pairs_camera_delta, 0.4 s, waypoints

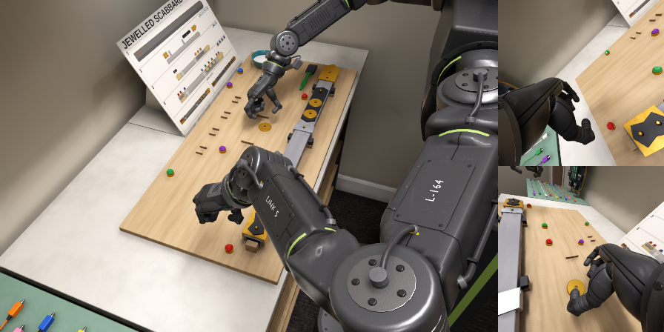R 44 -135 1094, 19 91 37, -91 30 -27, 31, tips 12 9 91, 13 69 91, 5 36 62, -8 34 55, -17 33 50. L -57 99 768, 3 70 72, 93 25 -28, 22, tips 14 -15 90, 13 -64 91, 5 -36 62, -8 -34 55, -17 -33 50. Base. Camera 744, -3 -70 -71

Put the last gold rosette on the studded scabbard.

R: position x=+0 y=+27 z=+27 rotation rx=-0.2 ry=+0.4 rz=-0.4 grip=+1 thumb thumb_x=+0 thumb_y=+1 thumb_z=+0 index index_x=+0 index_y=-1 index_z=+0 middle middle_x=+0 middle_y=+0 middle_z=-1 ring ring_x=+0 ring_y=+0 ring_z=+0 little little_x=+0 little_y=+0 little_z=+0 | L: position x=+0 y=+0 z=+0 thumb thumb_x=+0 thumb_y=+0 thumb_z=+0 index index_x=+0 index_y=+0 index_z=+1 middle middle_x=+0 middle_y=+0 middle_z=+0 little little_x=+0 little_y=+0 little_z=-1 | base forward=+0 left=+0 turn_left=+0.0
